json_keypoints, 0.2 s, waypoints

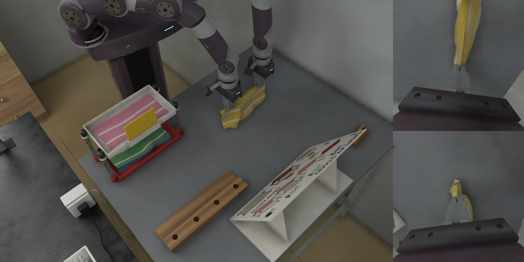R 412 151 111, 0 0 -100, -99 -13 0, 2. L 386 318 109, 0 -1 -100, -99 -14 1, 3. Base. Camera 1125 -355 1122, -54 27 -80, 53 84 -8
{"right": {"points": [411.8, 150.1, 231.1, 423.2, 152.1, 111.2, 401.2, 149.1, 111.1]}, "left": {"points": [386.8, 318.8, 229.2, 375.1, 316.5, 109.3, 397.4, 319.6, 109.1]}, "base": [0.0, 0.0, 0.000]}

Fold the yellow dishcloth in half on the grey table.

{"right": {"points": [388.8, 147.3, 211.7, 400.2, 149.0, 91.8, 378.1, 146.0, 91.7]}, "left": {"points": [365.2, 315.5, 210.2, 352.3, 313.4, 90.3, 377.5, 316.9, 90.2]}, "base": [-0.1, 0.0, 0.000]}
